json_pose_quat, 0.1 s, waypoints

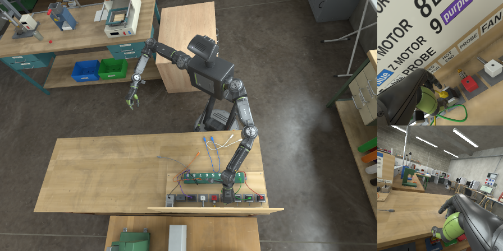R 497 -385 226, 41 45 -79, 89 0 47, 22, tips 15 21 124, 15 72 126, 6 43 74, -10 40 66, -21 39 59. L 630 526 84, -4 -2 -100, -81 -59 4, 17, tips 15 -24 124, 15 -70 125, 7 -43 71, -10 -40 62, -22 -39 56. Base. Camera 772 593 1492, -27 -37 -89, -60 78 -15
{"right": {"position": [0.497, -0.385, 0.226], "rotation": [0.004, 0.628, 0.707, 0.325], "gripper": 0.022, "thumb": [0.015, 0.021, 0.124], "index": [0.015, 0.072, 0.126], "middle": [0.006, 0.043, 0.074], "ring": [-0.010, 0.040, 0.066], "little": [-0.021, 0.039, 0.059]}, "left": {"position": [0.630, 0.526, 0.084], "rotation": [0.017, 0.892, -0.452, -0.013], "gripper": 0.017, "thumb": [0.015, -0.024, 0.124], "index": [0.015, -0.070, 0.125], "middle": [0.007, -0.043, 0.071], "ring": [-0.010, -0.040, 0.062], "little": [-0.022, -0.039, 0.056]}, "base": [0.000, 0.000, 0.000]}

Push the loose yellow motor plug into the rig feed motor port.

{"right": {"position": [0.497, -0.385, 0.225], "thumb": [0.015, 0.020, 0.124], "index": [0.015, 0.073, 0.125]}, "left": {"position": [0.630, 0.526, 0.085], "thumb": [0.015, -0.023, 0.124], "index": [0.015, -0.069, 0.125], "middle": [0.006, -0.043, 0.074], "ring": [-0.010, -0.040, 0.065], "little": [-0.022, -0.039, 0.058]}, "base": [0.000, 0.000, -0.001]}
